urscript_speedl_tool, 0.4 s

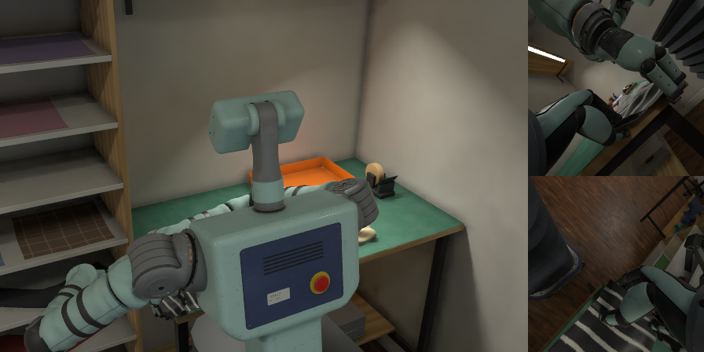R -206 1006 1249, 50 82 27, -72 57 -39, 35, tips 13 15 104, 18 63 105, 4 63 105. L -267 1001 1322, 54 79 30, -69 62 -37, 0, tips 13 -26 104, 17 -38 104, 3 -37 105. Base. Camera 1013, 1 44 90, 100 -2 0

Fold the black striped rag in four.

speedl(in_tool([0.000, 0.000, 0.000, 0.00, 0.00, 0.00]), a=5) # right
rq_move(144) # right
set_thumb([0.000, 0.000, 0.000]) # right
set_index([0.000, 0.000, 0.000]) # right
set_middle([0.000, 0.000, 0.000]) # right
speedl(in_tool([0.001, 0.011, -0.012, 0.01, 0.02, -0.02]), a=5) # left
rq_move(255) # left
set_thumb([0.000, 0.000, 0.000]) # left
set_index([0.000, 0.000, 0.000]) # left
set_middle([0.000, 0.000, 0.000]) # left
set_base([0.000, 0.000, 0.000])
